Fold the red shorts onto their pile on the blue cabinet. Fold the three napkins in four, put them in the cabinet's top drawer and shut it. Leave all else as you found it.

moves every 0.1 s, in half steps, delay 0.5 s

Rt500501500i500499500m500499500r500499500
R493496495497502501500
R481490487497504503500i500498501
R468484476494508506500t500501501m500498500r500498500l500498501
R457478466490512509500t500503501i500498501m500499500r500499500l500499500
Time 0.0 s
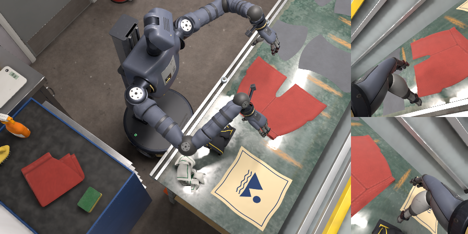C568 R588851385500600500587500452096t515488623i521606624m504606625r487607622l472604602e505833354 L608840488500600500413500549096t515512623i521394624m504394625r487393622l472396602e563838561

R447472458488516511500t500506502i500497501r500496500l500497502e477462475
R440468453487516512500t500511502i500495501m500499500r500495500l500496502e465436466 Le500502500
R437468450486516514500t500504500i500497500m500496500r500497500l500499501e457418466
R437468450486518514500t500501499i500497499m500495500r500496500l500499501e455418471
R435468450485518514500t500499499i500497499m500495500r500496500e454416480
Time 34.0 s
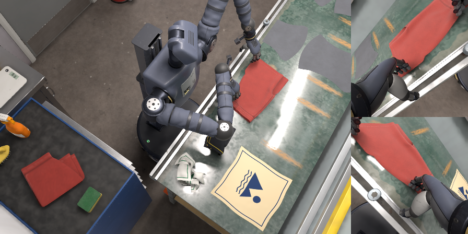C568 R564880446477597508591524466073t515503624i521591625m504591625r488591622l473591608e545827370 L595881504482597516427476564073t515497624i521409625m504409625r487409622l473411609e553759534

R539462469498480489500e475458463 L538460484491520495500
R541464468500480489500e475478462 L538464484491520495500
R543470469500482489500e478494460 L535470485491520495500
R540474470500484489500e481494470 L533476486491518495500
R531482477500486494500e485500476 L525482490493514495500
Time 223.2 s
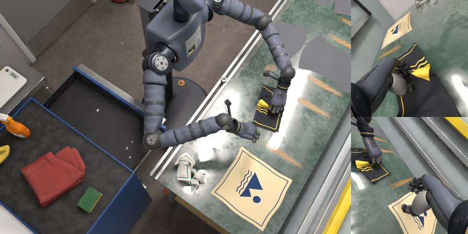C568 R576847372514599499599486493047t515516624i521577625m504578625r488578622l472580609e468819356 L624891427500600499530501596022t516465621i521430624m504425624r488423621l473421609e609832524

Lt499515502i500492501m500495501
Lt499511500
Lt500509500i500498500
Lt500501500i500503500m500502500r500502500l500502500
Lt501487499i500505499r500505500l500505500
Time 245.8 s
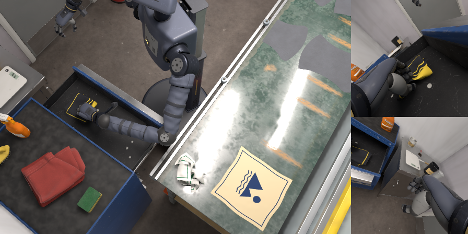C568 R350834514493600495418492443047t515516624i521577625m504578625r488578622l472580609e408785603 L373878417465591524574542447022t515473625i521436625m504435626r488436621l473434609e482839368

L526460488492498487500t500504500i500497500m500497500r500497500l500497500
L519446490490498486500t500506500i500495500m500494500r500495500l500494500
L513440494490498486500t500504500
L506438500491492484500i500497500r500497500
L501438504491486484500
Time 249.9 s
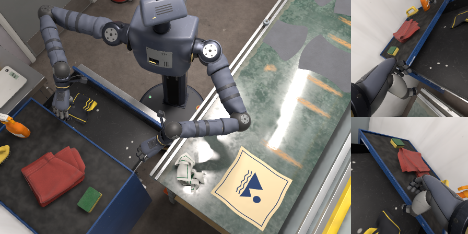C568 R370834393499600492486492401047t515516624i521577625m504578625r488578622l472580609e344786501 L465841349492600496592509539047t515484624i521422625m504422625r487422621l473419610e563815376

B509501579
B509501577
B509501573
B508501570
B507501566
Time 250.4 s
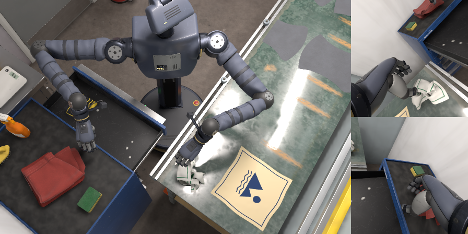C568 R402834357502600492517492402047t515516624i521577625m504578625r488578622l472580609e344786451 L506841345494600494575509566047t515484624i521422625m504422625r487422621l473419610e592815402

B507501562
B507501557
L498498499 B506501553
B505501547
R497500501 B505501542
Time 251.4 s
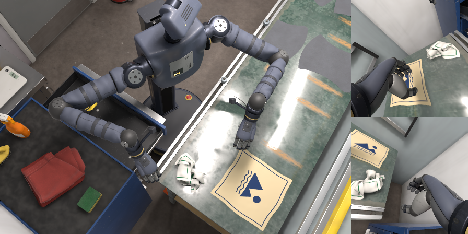C568 R469834326505600494561492421047t515516624i521577625m504578625r488578622l472580609e375786380 L566841364497600492535509593047t515484624i521422625m504422625r487422621l473419610e616815455

R496500499 L498500499 B501501506
hold
hold
hold
hold
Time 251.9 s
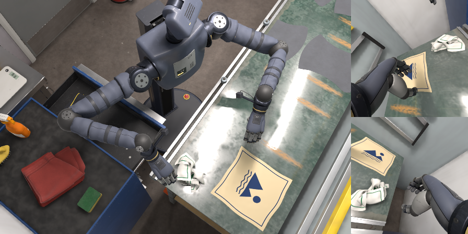C568 R483834324506600494568492427047t515516624i521577625m504578625r488578622l472580609e386785367 L576841371498600491526509596047t515484624i521422625m504422625r487422621l473419610e617815468

R517500495 L504500495500496500500 B500500500
R536500489500498500500 L510500491500490500500
R555504481500496500500 L515504482502484501500
R569506473501496503500 L519506477502480501500m500501500l500501500
R580510471501496503500 L522508474500476500500
R587512471500496500500 L524512474500472500500
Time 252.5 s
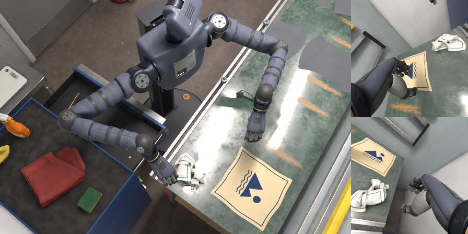C568 R484834323506600494569492428047t515516624i521577625m504578625r488578622l472580609e387785366 L577841371498600491525509596047t515484624i521422625m504422625r487422621l473419610e617815469

R586516473500496500500 L524516474502472501500
R583522474499494502500 L522518474502472501500
R581526475499494502500 L522520474502472501500
R579528475500496500500m500499500 L522524474500472500500t500499500r500501500
R576530476500496500500e574524482 L524526474501472498500
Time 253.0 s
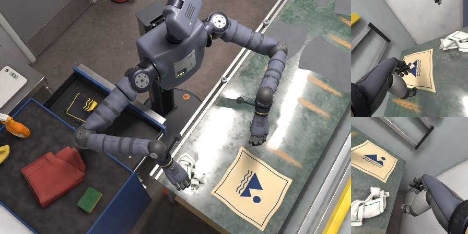C568 R499836318505600495571493430047t515516624i521577625m504578625r488578622l472580609e401803352 L581842366499600492510508599047t515484624i521422625m504422625r487422621l473420610e616816466

R574532477500496500500 L521528476503472499500
R570534476498494499500 L521530476502472501500
R569538478500494500500 L521532476500472500500
R567538477500496500500 L521532476500472500500
R565540478500496500500t500501500r500499500l500499500 L521534478502472501500t500499500
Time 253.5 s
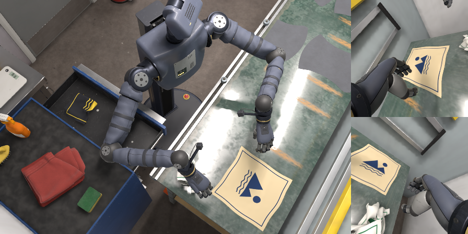C568 R522842310504600496574495433047t515516624i521577625m504578625r488578622l472580609e426817342 L588848359500600493483507598047t515484624i521422625m504423625r488422621l473420610e613818460

R562542481498496499500i500499500 L521536478502474501500i500501500
R560544481498496499500 L519538477501474498500
R557544482500496500500 L519538477501472498500e480508472
R555544481500496500500 L521538478502472501500
R557550482500496500500 L523540478502472501500
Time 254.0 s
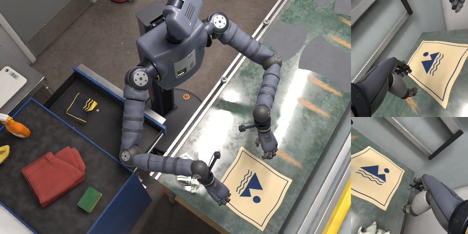C568 R542852304503600498578496437046t515516624i521577625m504577625r488578622l472580609e445823340 L594856353502600495458505590046t515484624i521422625m504423625r488422621l473420610e609822453

R558556480499498502500 L521546476502474501500
R553562483501500503500 L521552478501476503500
R545568486 L519558481501476503500
R527570490 L513562488502482501500
R510566495500500500500 L504558495500488500500
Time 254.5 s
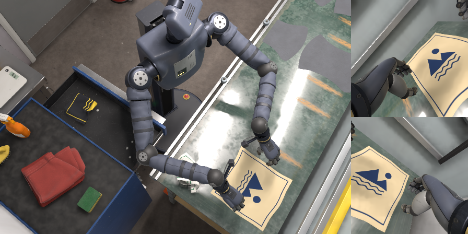C568 R557862300502600498580497440045t515517624i521577625m504577625r488577622l472579609e462826342 L599865347502600497438504578045t515483624i521423625m504423625r488422621l473420610e603825445

R499554497 L498548499500494500500
R498538499 L498536499
R500518500 L500520500
R500506500
hold
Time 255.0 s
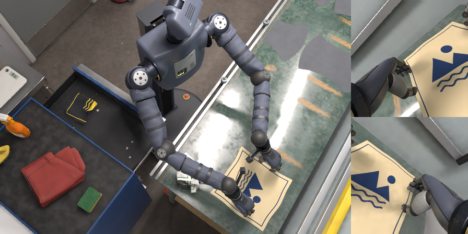C568 R571881296500600500581500441045t515517624i521577625m504577625r488577622l472579609e481828347 L605881341500600500421501561045t515483624i521423625m504423625r488422621l473420610e595829437

hold
hold
R500502500 L500502500
R500504500 L500504500
R500504500
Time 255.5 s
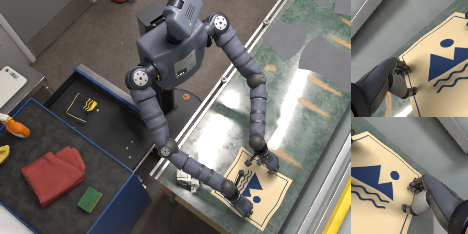C568 R571889295500600500581500441045t515517624i521577625m504577625r488577622l472579609e483830350 L605889341500600500419500559045t515483624i521423625m504423625r488422621l473420610e591832436

L499502502
R500502500 L499502502
R499504502 L502504501
R499504502
R500502500 L500502500
R500504500 L500504500
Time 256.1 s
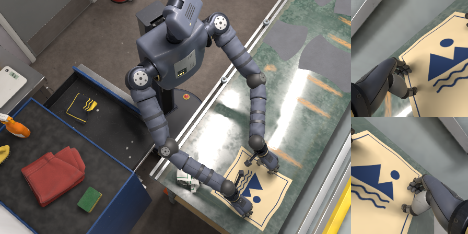C568 R571890295500600500581500441045t515517624i521577625m504577625r488577622l472579609e484830350 L604890341500600500419501559045t515483624i521423625m504423625r488422621l473420610e591833436

R500506500 L500504500
L500504500
L500506500
Lt500501500
R500508500 L500508500
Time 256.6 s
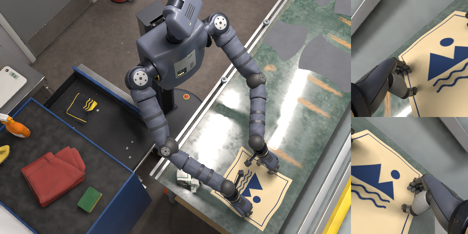C568 R571891295500600500581500441045t515517624i521577625m504577625r488577622l472579609e484831350 L605891341500600500419501559045t515483624i521423625m504423625r488422621l473420610e591833436

hold
Rt500502500i500498500m500498500r500498500l500498500 Lt500498500i500502500m500503500r500503500l500503500
Rt501512499i500494500m500497500r500494500l500495500 Lt501489499i500505500r500506500l500506500
Rt502525495i500488498m500494499 Lt502477495i500511498m500506499
R501510498t503532491i500484497m500491498r500495500l500495500 Lt503470492i500515497m500507498r500505500l500505500
Rt502522493m500492498r500495500l500494500 Lt502480494m500507499r500505500l500505500
Rt500505499i500494499m500495500r500494500l500493500 Lt500495499i500506499r500506500l499506500
R497506501t499493504i500500501m500498501r500493500l501493500 L500506500t499506503i500500501m500502501r500506500l499506500
Rt499490504i500501501r500494500l501495500 Lt498509505r500505500l500506500
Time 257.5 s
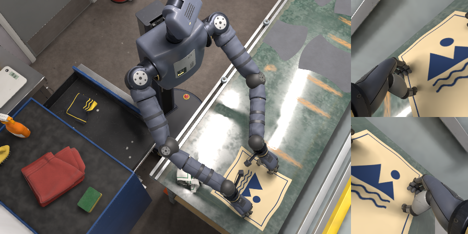C568 R571891295500600500581500441042t515519624i521575625m504575625r488575622l472577609e484831351 L604891341500600499419501559041t515481624i521425625m504425625r488425622l473423610e591833436

R497508501t499491503i500502501l500496500 Lt499509504i500497502m500500502r500504500
Rt499493502i500502501m500500501r500497500l500497500 L500508500t499507503r500503500l500503500
R500510500t499494502 Lm500500501r500503500l500502500
Ri500503501 Lt499506502m500500501l500502500
R498512499t499495502i500503501m500501501
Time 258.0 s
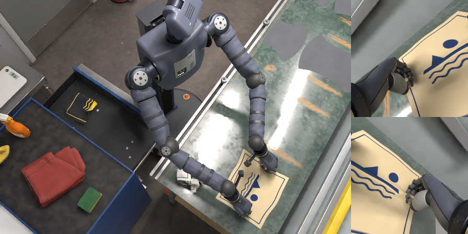C568 R571891295501600500581499441005t517544619i521561623m504565623r488566622l472568609e484831351 L605891341501600499419501559006t517457619i521439623m504434623r488434622l472432610e591833436

R498512499t500494502i500504501m500502501r500502500l500502500 Lt499508502i500496501m500499501r500498500l500499500
Rt500491502i500505501m500504501r500506500l500506500 Lt499511502i500494501m500496501r500494500l500494500
R498512499t500489502i500506501m500505501r500509500l500509500 Lt499513502i500493501m500494501r500491500l500491500
Rt499489502i500506501 Lt499514502i500493501r500492500l500492500
R498512499t499489502i500505501m500504501 Lt499515502i501493501m500494501
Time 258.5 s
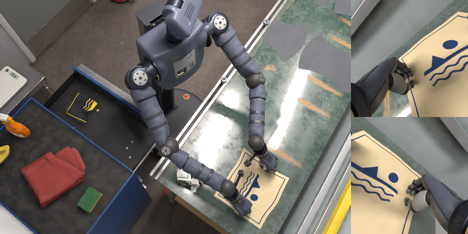C568 R571891295501600499581499441014t516535622i521563624m504565624r488561622l473563609e484831351 L605891341501600499419501559011t516463622i521438624m504435624r488439622l473437610e591833436

Rt499488502i500505501m500504501 Lt500515502i501493501m499495501
Rt499488502i500505501 Lt499514502
R496512499t499490502i500502501m500501501r500498500l500498500 Lt499507502i500497501r500503500l500503500
R496512499t500497501i500499500r500496500l500497500 Lt500494499i499504499m500502500r500506500l500505500
Rt500507499i500495499m500498499r500494500l500494500 L501512503t501480495i499512497m501506498
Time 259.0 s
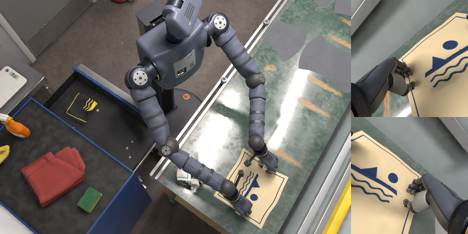C568 R571891295501600499581499441022t516531623i521567625m504568625r488570622l473572609e484831351 L605891341501600499419501559021t515468623i521433625m504432625r488430622l473428610e591833436

R498512499t501515497i500492498m500496499 L501510503t503470489i499517495m501509497
Rt501520494i500490497m500494498r500497500 Lt503469487i500517495m501508498
Rt503525491i500487496m500492498r500498500l500498500 L501506498t503478489i500513496m500507498r500502500l500502500
Ri500489497m500494498r500498500l500498500 L500506500t501487494i500509498m500504500r500503500l500503500
Rt501508498i500494499m500497500r500497500l500497500 L500508500t501492497i499507498m500502500r500503500l500504500
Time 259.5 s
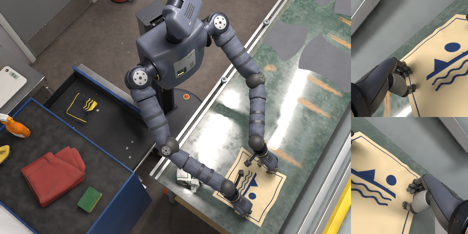C568 R571891295501600500581499441030t515525625i521570626m504570626r488568622l472570609e485831351 L604891341500600499419501559028t515473624i521430625m504430625r488433622l473431610e591833436

Rt500501501i500496500m500499501r500497500l500497500 Lt500498500i499505499m500500501r500503500l500504500
R498508499t500497502i500498500m500500501r500497500l500497500 Lt499502501i500503500m500499501r500503500l500504500
R498510499t499495502i500498500r500497500l500497500 Lt499505503i500501501m500498502
Rt499494502i500499500r500497500l500497500 Lt499506503i500500501r500502500
R498512499t499494502i500500501m500500501 Lt499506502i500498501
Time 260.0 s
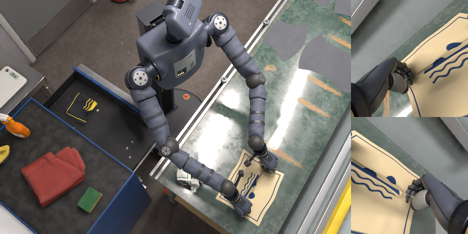C568 R571891295501600500581499441000t517546619i521560623m504562623r488563622l472565609e484831351 L604891341501600499419501559000t517453618i521440623m504440622r488437622l473434610e591833436

Rt499494502i500502501r500500499l500501500 Lt500506502r500499500l499499500
Rt499492503i500503502r500504500l500504500 Lt499508503i500498502m500499502r500497500l500497500
R498512499t500500501i500502501r500499500l500499500 Lt500501501i500498501m500498501r500501500l500501500
Rt501506499i500498500m500499500 Lt501493498i500502499m499500500
R498512499 Lt501488496i500505498m500502499r500503500l500503500
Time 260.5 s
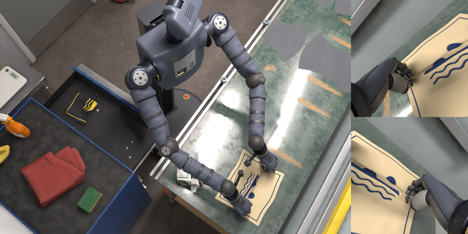C568 R571891295501600499581499441003t516541621i521558624m504561624r488558622l472560609e484831351 L604891341501600499419501559003t516459622i521441624m504440624r488441622l473439610e591833436

Rt501506498i500497499m500498500r500498500l500498500 Lt501488496m500503499
Rt501509496i499495498m500497499 Lt502482492i500509497m500505499
Rt501513495i499493498m500496499r500499500l500499500 Lt504472484i499515494m500507497
Rt503523489i499487495m500494497 Lt504470482i499517493m500508497r500501500l500501500
Rt505530482i499482492m500491496 Lt505469481i499518493
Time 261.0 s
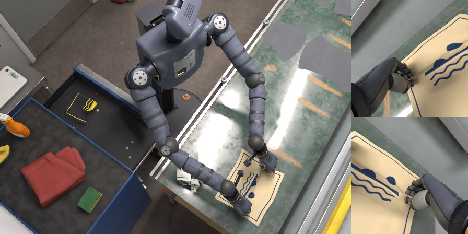C568 R571891295501600499581499441004t516541623i521558625m504561625r488558622l472560610e484831351 L604891341501600499419501559003t516458622i521441624m504440624r488441622l473439610e591833436

Rt506532481i499480491m501490496r500499500l500499500 Lt505469481i500519492m501507497r500502500
Rt506532481 Li499520492m501507497l500502500
Ri500479491r500499500 Lt504469480m501508497r500502500
Rt506530481i499478490m500489495r500498500l501498500 Lm500508497
Ri498477490
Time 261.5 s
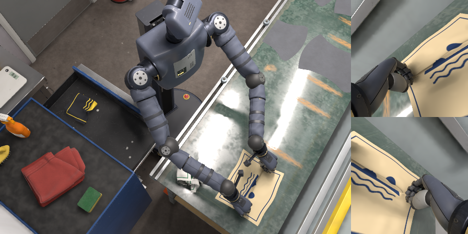C568 R571891295501600499581499441000t515545621i521557624m504559624r488556622l472558609e484831351 L604891341501600499419501559000t516455621i520442624m504444623r488443622l473441610e591833436

Rm500489495r500498500l500498500 Li504521491l500501500
Lt508469480
Rt506523485m501493497r500498500l500498500 Lm501509496
R500508500r500499500 Li503522491
R501502498500500500500t500489507i498501502m500499502r500495500l500494500 L501502498500500500500
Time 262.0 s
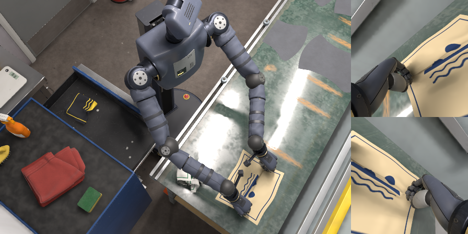C568 R571891295501600499581499441000t515548620i521558625m505558625r488555622l472557609e484831351 L604891341501600499419501559000t513454621i516441624m504443623r488445622l473443610e591833436

Rr500495500
Rt500490506i497499502m500498502 Lr500501500
R500506500t501495503i498495499m500496500 Lt508468480
Ri499493499m500495500
Rt502499501i499493498m500498499
Rt504514493i498484494m501494496
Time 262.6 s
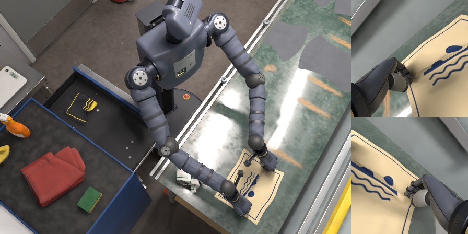C568 R571891295501600499581499441000t515555619i524553624m504554624r488551622l472553610e484831351 L604891341501600499419502559000t513454621i516441624m504443624r488445622l473444610e591833436

Rt506530482i497476489m501490494 Lm500510496
Rt507535476i496472485m502487492
Ri496474486
Rt508532479m503488494 Ll499501500
Rt508528480i497479488 Li503523491
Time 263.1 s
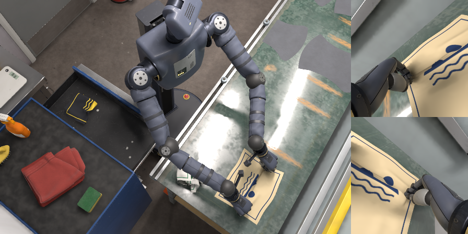C568 R572891295501600499581498441000t514550623i522554627m503551626r488547622l472549610e484831351 L605891341501600499419502559000t513453621i516441624m504443624r488446622l473444610e591833436

Rt508528481i497479489
Li502523490r500501500
Lt506469480i496522490m501510495l500501500
hold
Ri497478488 Lt508470481r500501500
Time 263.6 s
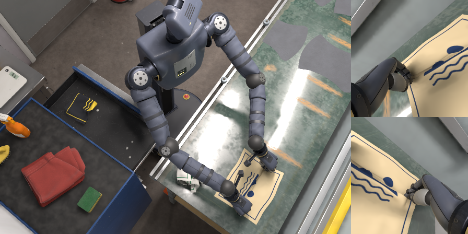C568 R571891295501600499581499441000t513557620i522548624m502549624r488547622l472549610e484831351 L605891341501600499419502559000t513453621i516441624m503444624r488446622l473444610e591833436

hold
Li498523489m502511495
hold
hold
hold
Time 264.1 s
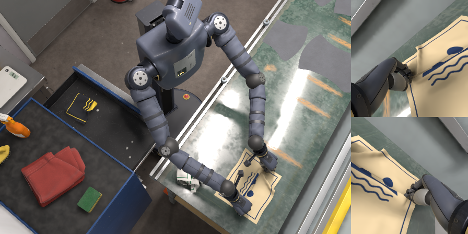C568 R571891295501600499581499441000t513558619i521549625m502548624r488547622l472549610e484831351 L604891340501600499419502559000t513450620i521442625m503444624r488447622l472445610e591833436

hold
hold
hold
hold
hold
